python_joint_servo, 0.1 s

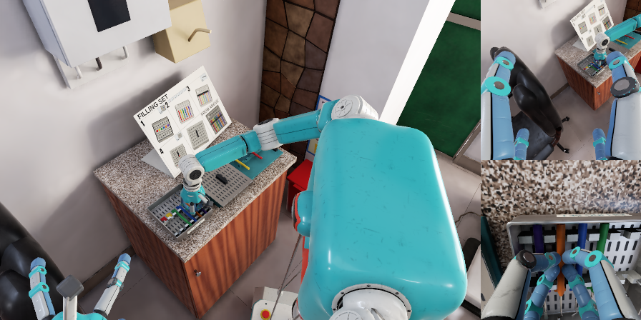R joints 44 28 -49 72 53 -81 27, 503 -187 787, 4 9 -100, 97 23 5, 7, tips 0 -10 121, 11 0 122, 0 11 122, -11 0 122. L joints 47 74 7 102 -67 85 -77, 442 330 1340, 47 -71 -52, -62 -69 38, 126, tips 0 73 123, 73 0 123, 0 -73 123, -73 0 123. Torso joints 511. Base. Camera 202 442 1792, 13 -66 -74, -98 -21 1
right.servo_j([0.769, 0.480, -0.850, 1.253, 0.923, -1.405, 0.475])
right.gripper.move(0.007)
right.move_thumb(0.000, -0.010, 0.121)
right.move_index(0.011, 0.000, 0.122)
right.move_middle(0.000, 0.011, 0.122)
right.move_ring(-0.011, 0.000, 0.122)
left.servo_j([0.826, 1.298, 0.124, 1.783, -1.165, 1.483, -1.337])
left.gripper.move(0.126)
left.move_thumb(0.000, 0.073, 0.123)
left.move_index(0.073, 0.000, 0.123)
left.move_middle(0.000, -0.073, 0.123)
left.move_ring(-0.073, 0.000, 0.123)
torso.move(0.511)
base.move(0.000, 0.000, 0.000)

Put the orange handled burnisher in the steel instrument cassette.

right.servo_j([0.769, 0.480, -0.850, 1.253, 0.923, -1.406, 0.476])
right.gripper.move(0.000)
right.move_thumb(0.000, -0.013, 0.122)
right.move_index(0.011, 0.000, 0.121)
right.move_middle(0.000, 0.011, 0.121)
right.move_ring(-0.011, 0.000, 0.121)
